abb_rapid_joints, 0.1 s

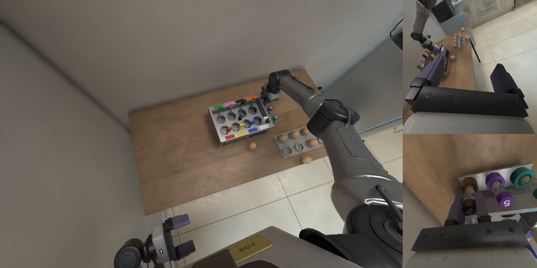R joints 46 43 -62 40 73 -64 -92, 540 -537 118, 0 -1 -100, -100 7 0, 23. L joints -45 3 -2 139 81 -92 60, 111 64 311, -8 -98 -18, -82 16 -54, 94. Torso joints 558. Base. Camera 211 -20 900, 32 -12 -94, -36 -93 0
T_ROB_R: MoveAbsJ [45.8,43.4,-62.2,40.4,72.7,-63.9,-92.4], vmax, fine, tool0;
T_ROB_R: g_MoveTo 23.1;
T_ROB_L: MoveAbsJ [-44.8,3.0,-1.7,139.1,80.8,-91.9,60.5], vmax, fine, tool0;
T_ROB_L: g_MoveTo 94.0;
Set_torso [558.2];
Set_base [0.0,0.0,0.0];

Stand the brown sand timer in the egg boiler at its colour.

T_ROB_R: MoveAbsJ [45.8,42.6,-62.1,38.7,72.7,-63.4,-93.3], vmax, fine, tool0;
T_ROB_R: g_MoveTo 36.1;
